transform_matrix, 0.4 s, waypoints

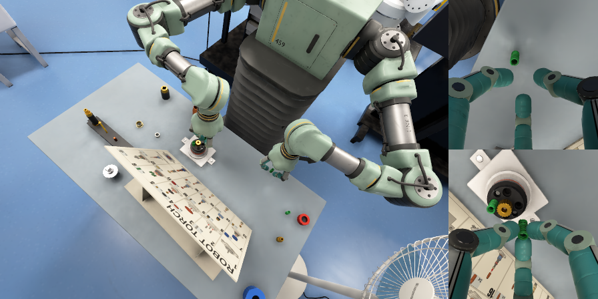R 458 -49 118, 0 0 -100, -38 93 0, 7, tips 0 -13 146, 10 6 147, -8 5 145. L 366 188 62, 0 0 -100, 47 88 0, 24, tips 0 21 146, 17 -10 146, -17 -10 146. Base. Camera 723 143 744, -40 -17 -90, -62 78 12
right matrix: -0.926 -0.377 -0.005 0.458 -0.377 0.926 -0.003 -0.049 0.005 -0.001 -1.000 0.118; gripper: 0.007; thumb: 0.000 -0.013 0.146; index: 0.010 0.006 0.147; middle: -0.008 0.005 0.145
left matrix: -0.885 0.466 0.002 0.366 0.466 0.885 -0.002 0.188 -0.003 -0.001 -1.000 0.062; gripper: 0.024; thumb: 0.000 0.021 0.146; index: 0.017 -0.010 0.146; middle: -0.017 -0.010 0.146
base: 0.000 0.000 0.000

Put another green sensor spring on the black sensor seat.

right matrix: -0.965 -0.264 0.004 0.484 -0.264 0.965 -0.006 -0.058 -0.002 -0.007 -1.000 0.107; gripper: 0.000; thumb: 0.000 -0.009 0.145; index: 0.007 0.002 0.144; middle: -0.008 0.004 0.144
left matrix: -0.877 0.481 -0.004 0.354 0.481 0.877 -0.004 0.187 0.001 -0.005 -1.000 0.053; index: 0.017 -0.010 0.147
